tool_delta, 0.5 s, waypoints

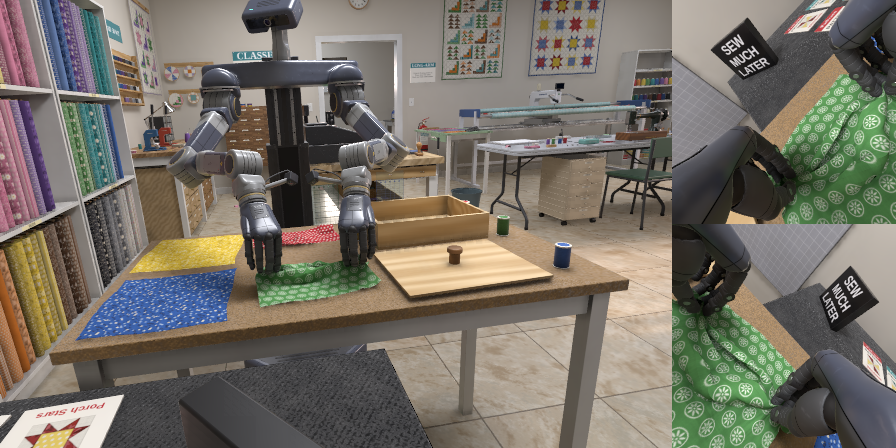R -152 316 790, 0 100 -1, 41 -1 -91, 0, tips 15 39 125, 21 52 126, 4 51 127, -12 47 122, -28 49 109. L 15 316 809, 0 100 -1, 10 1 100, 1, tips 15 -40 123, 21 -54 125, 4 -58 125, -12 -54 121, -27 -55 109. Base. Camera 360, -1 28 96, 100 5 0

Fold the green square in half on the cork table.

R499500495t501515495i499492497m501495498r500500500l500500500 L500500495499500500499t501493499i499506498m500503499r500503500l500503500 B500500500
